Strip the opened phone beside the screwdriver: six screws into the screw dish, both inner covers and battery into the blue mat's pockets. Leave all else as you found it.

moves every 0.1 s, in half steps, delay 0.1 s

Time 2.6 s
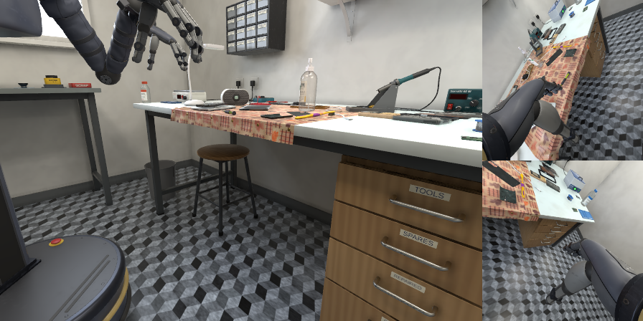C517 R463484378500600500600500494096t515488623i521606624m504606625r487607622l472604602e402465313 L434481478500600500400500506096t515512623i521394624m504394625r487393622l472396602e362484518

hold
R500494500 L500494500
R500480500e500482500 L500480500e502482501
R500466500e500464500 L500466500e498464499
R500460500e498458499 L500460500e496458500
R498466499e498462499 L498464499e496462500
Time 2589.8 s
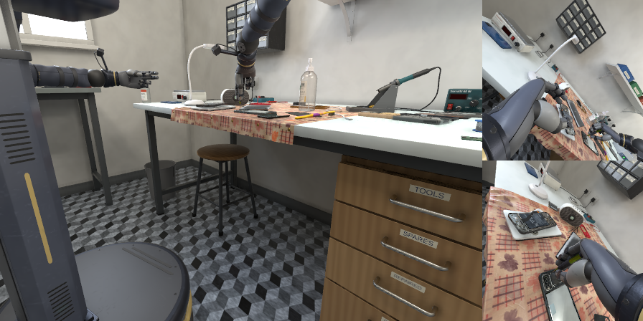C517 R498508497498599515495485599006t515537624i524559626m506556625r489543556l478542551e528428399 L403486529597500475475500403035t515478624i524428625m506428625r490460566l478461559e312483448

Rt500492500i500507500m500509500r500499502l500499501
Ri500505500r501496503l500500503
Rr500499505l500499504
Rm500502501r500499504l501497504
Rr500501505l501498505
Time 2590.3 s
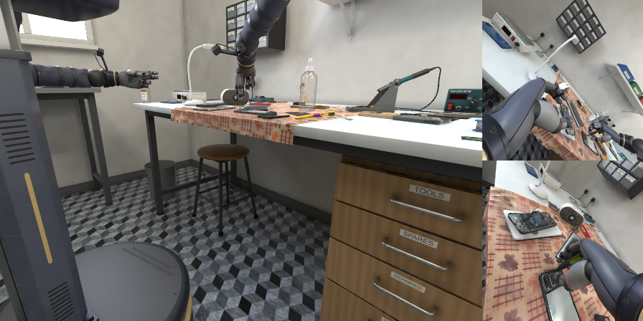C517 R498508497498599515495485599022t515529624i524566625m506565625r490540559l478541554e528428399 L403486529597500475475500403035t515478624i524428625m506428625r490460566l478461559e312483448

R501512498r500499505
hold
R501512498498510499500r500500502l501500502
R499510497498530499500r500500501
R498510496497550501500r500500501
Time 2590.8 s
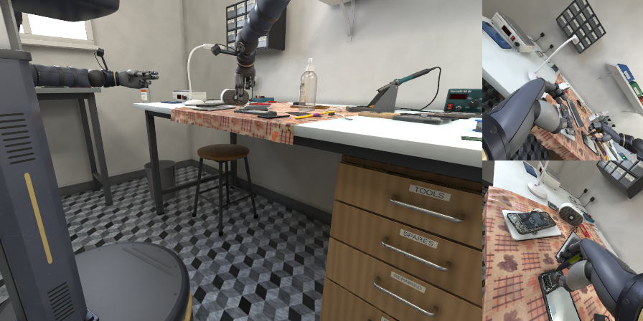C517 R498508497499599515498485599023t515528624i524566625m506566625r490540565l479539559e528429399 L403486529597500475475500403035t515478624i524428625m506428625r490460566l478461559e312483448

R497510498497570501500e480558513
R496510500500582500500e472558537
R496510502500586500500e465554554
R496510502498586499500e459550567
R497510501498586499500e451548573
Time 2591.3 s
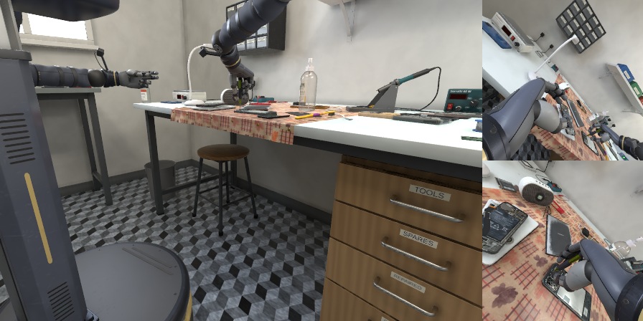C517 R497508497507599513558485580023t515528624i524566625m506566625r490540566l479539560e522443405 L403486529597500475475500403035t515478624i524428625m506428625r490460566l478461559e312483448

R497510501498584499500e445544574
R496510502497584501500e438540574
R496510502497576501500e439536565
R496510502498562499500e449526550
R498510499498540499500
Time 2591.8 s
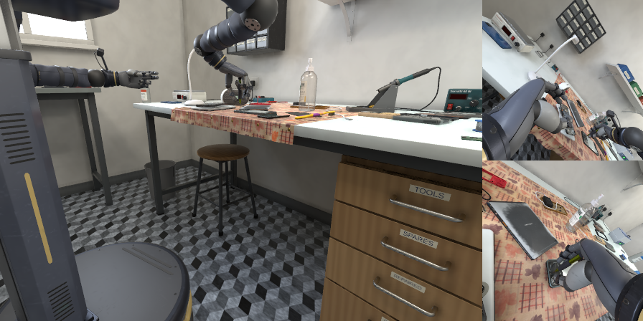C517 R497508498514599504598486516023t515528624i524566625m506566625r490540566l479539560e508453423 L403486529597500475475500403035t515478624i524428625m506428625r490460566l478461559e312483448

R499510497497518501500
hold
hold
hold
hold
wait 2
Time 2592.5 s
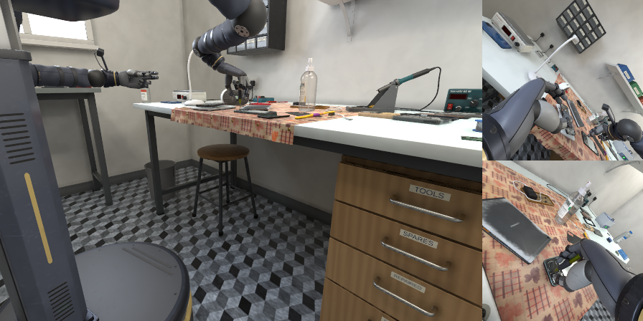C517 R497508498514599501599486498023t515528624i524566625m506566625r490540566l479539560e504455428 L403486529597500475475500403035t515478624i524428625m506428625r490460566l478461559e312483448

Rt500504500i500495500m500495500
hold
Ri500495500m500494500
Rt500503500i500494500m500494500
Rt500503500i500495500m500495500
Rt500503501i500496500
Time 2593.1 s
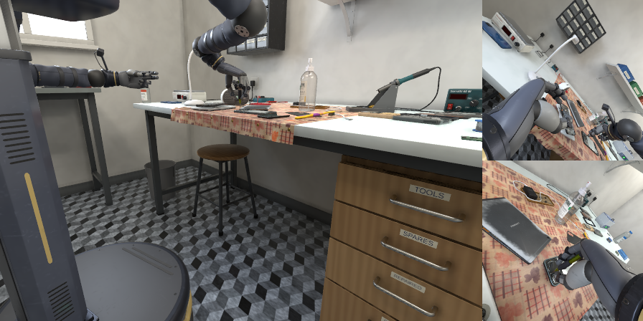C517 R497508498514599501599486498011t515533624i524559626m506558626r490540566l479539560e504455428 L403486529597500475475500403035t515478624i524428625m506428625r490460566l478461559e312483448

Rt500503500i499499499
Rt499500500i499497499m500498499
Rt500504498i499495498m500496498r500500499l500500499
Rt501511496i499492498m500493497r500500497l500500497
Rt502517493i498489496m499490495
Rt502516494r500500497l501500497
Rr500500497l501501497
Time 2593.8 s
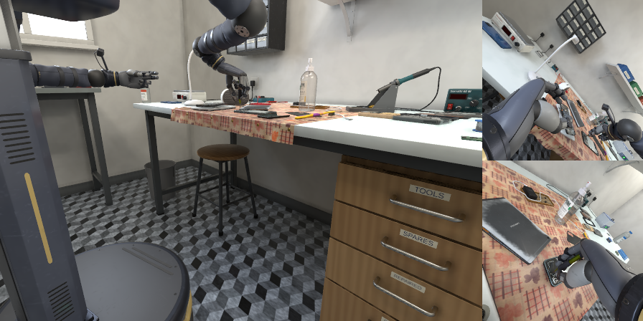C517 R497508498515599501599485498004t515537623i524556625m506555625r490540564l479539558e504455428 L403486529597500475475500403035t515478624i524428625m506428625r490460566l478461559e312483448

R501512498i497489496m500494498
R501514498499498502500m500496499r500500497l500500498
R501514498499492502500r500500497l500500498
R499514497500486500500
R500514496499482502500r500501498l500501498
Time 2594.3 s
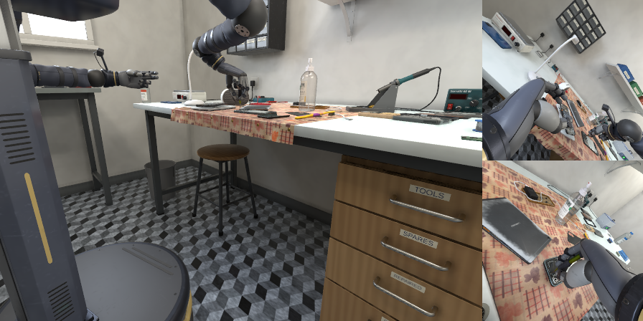C517 R497508498515599501599485500001t515538623i524556626m505552624r490540560l479540554e504455427 L403486529597500475475500403035t515478624i524428625m506428625r490460566l478461559e312483448

R502514497499480502500
R500514496497476501500t501514495m501498499r500501498
R500514496497470501500r500501499l500501499
R502514497499466502500t501513496
R502514497499464502500m500498499r499501499l500501499e529484469
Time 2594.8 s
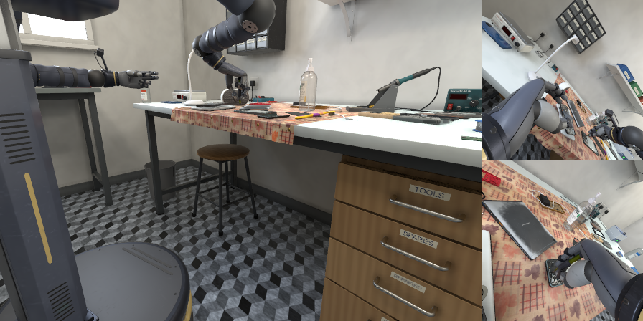C517 R497508497514599504597485521002t515538623i524556626m506552624r490541557l478541552e509453422 L403486529597500475475500403035t515478624i524428625m506428625r490460566l478461559e312483448

R500514496499460502500t501512496i497490496m500499499r499501499
R500514496499460502500t501511496i498491497m500499500
R502514497497460501500t500510496r500501499
R503514495497458501500m500499500
R503514495499460502500
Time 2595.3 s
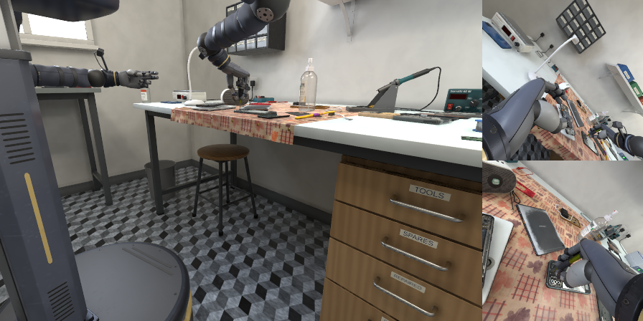C517 R497508497512599509583485554002t515537624i525557626m506552624r490542556l478542551e516449414 L403486529597500475475500403035t515478624i524428625m506428625r490460566l478461559e312483448

R502514497499460502500t500510497m500501500e522478466
R502514497497458501500t500511496i497490496m500500499e521476468
R502514497497460501500e519480467
R503514495499460502500t500513496i497489496m500499500e518480469
R503514495499460502500t501515495i497487495m500498500
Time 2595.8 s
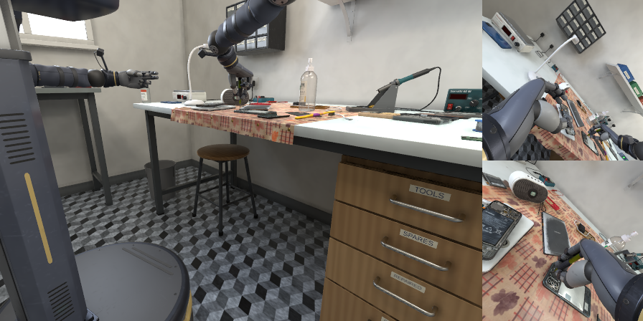C517 R497508497508599513557485581002t515537623i524556626m506552624r490543556l478542551e522443405 L403486529597500475475500403035t515478624i524428625m506428625r490460566l478461559e312483448

R503514495497460501500t501516494
R503514495497460501500t501515495
R502514497499462502500t501513496i497489496
R504514498499466502500t501511496m500499500
R502514497497468501500t500509497i497490497m500500501
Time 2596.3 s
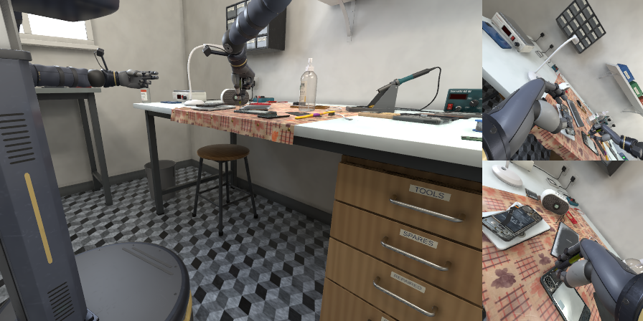C517 R498508497503599515523485596001t515538624i525556626m506552624r490543556l478542551e526436399 L403486529597500475475500403035t515478624i524428625m506428625r490460566l478461559e312483448

R502514497498472499500t500507498i497491497m501501501
R504514498500478500500t501505498i497492497
R505514496497482501500t501504499i498494498r500500501l501500501e505478508
R505514496497484501500t501503499i499495498m500501500r500500502l501499502
R502514497497490501500t501502499r500499503l501499503
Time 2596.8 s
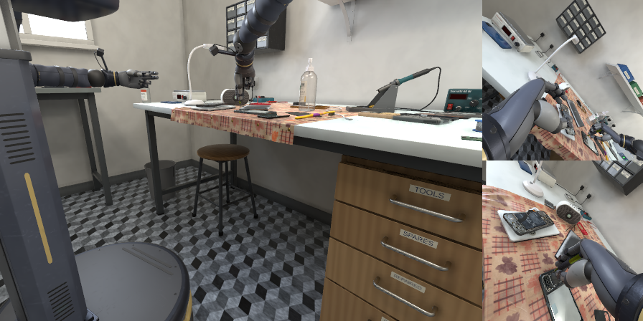C517 R498508497499599515500485599003t515537624i524556626m506553625r490543556l478542551e528430399 L403486529597500475475500403035t515478624i524428625m506428625r490460566l478461559e312483448

R502514497497496501500r500499503
Rt501504499i498494498l500499502
Rt501508498i497492497m500499500l500499500
Rt501513496i497489496m500497499r500501499l500500499
Rr500501498l500501498
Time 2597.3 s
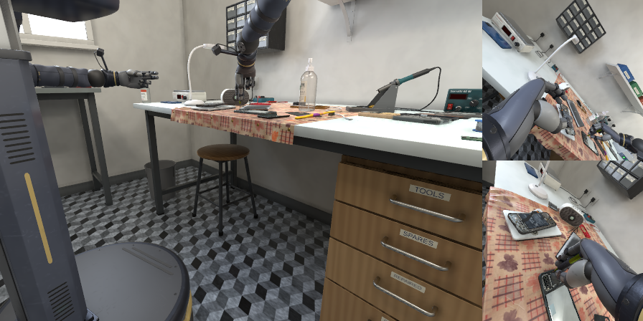C517 R498508497498599515495485599003t515537624i525556626m506553625r490541560l478540554e528428399 L403486529597500475475500403035t515478624i524428625m506428625r490460566l478461559e312483448

Rt502511496i497490496m500498499r500501497
Rt502509497m500499499l500501498
Rt501508498i498491497
Rt501507498i498491497m501500500
Rt501505498i499494498m501500500
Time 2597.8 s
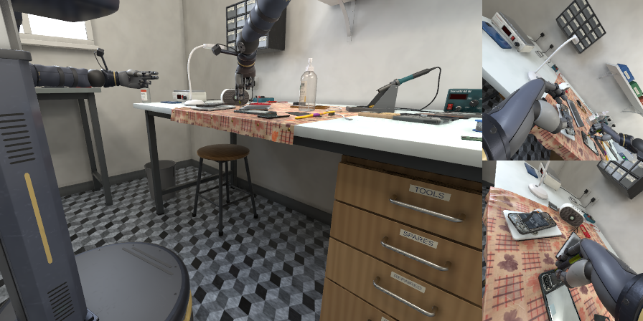C517 R498508497498599515495485599002t515537624i524557626m506553625r490543557l478542551e528428399 L403486529597500475475500403035t515478624i524428625m506428625r490460566l478461559e312483448

Rt500502499i499499499m500499500
Rt500499500i499501500m499501500
Rt500498500i499502500m500502500
Rt500497500i499503500m500504500
Rt500495500i500505499m500506500r500500501l500500501
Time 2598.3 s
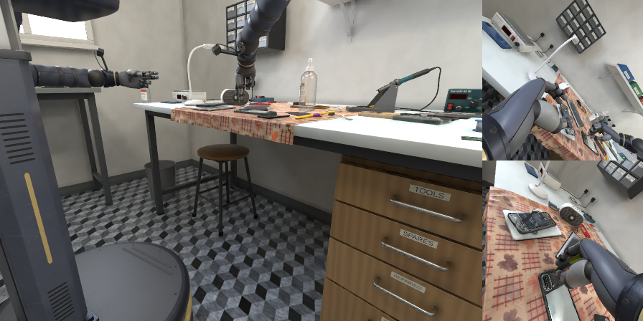C517 R498508497498599515495485599005t515536624i524559626m506553625r490543556l478542551e528428399 L403486529597500475475500403035t515478624i524428625m506428625r490460566l478461559e312483448

Rt500493500i500508499m500513500r500498503l500500503
Rm500513500r500498506l500499503
Rt500497501i500503500m500507501r500500504l501498505
Rm500501501r500500503l501499503
Rr500500502l500500503
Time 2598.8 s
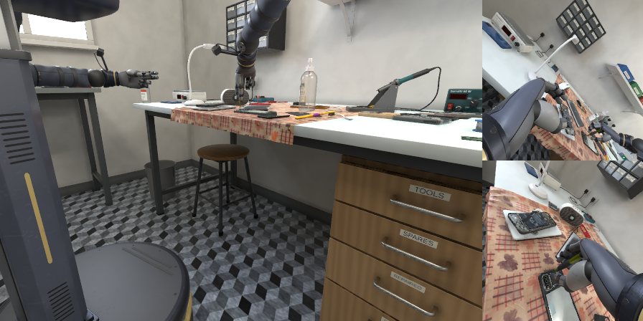C517 R498508497498599515495485599024t515528624i524567625m506568625r490541561l478540555e528428399 L403486529597500475475500403035t515478624i524428625m506428625r490460566l478461559e312483448

R501512498i500499500l500500502
R499512497498504499500r500500502
R499510497498522499500r500500502
R498510496497542501500l500500501
R497510498497562501500r500500502
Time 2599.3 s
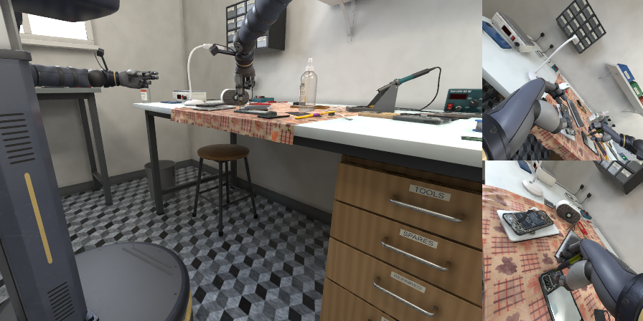C517 R498508497500599515506485599023t515528625i524566625m506566625r490541565l478540558e528431398 L403486529597500475475500403035t515478624i524428625m506428625r490460566l478461559e312483448

R496510500500578500500r500499501e475556527
R497510501500586500500l501499501e470552547
R497510501498586499500e461552561
R494510501498584499500e453552570
R496510502498584499500e447548575
